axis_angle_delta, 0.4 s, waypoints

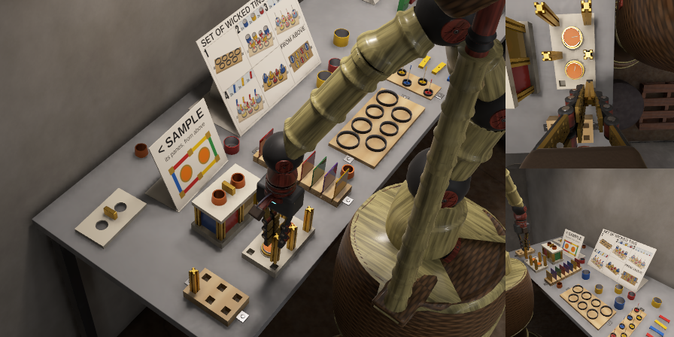R 269 218 133, 0 0 -100, -100 -9 0, 15. Base. Camera -300 985 1398, 44 -52 -74, -75 -66 2

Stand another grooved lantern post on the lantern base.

position: 0.0 0.0 -1.0; rotation: 0.56 -0.81 -0.15 0.3; gripper: 0.7
base: 0.0 0.0 0.0
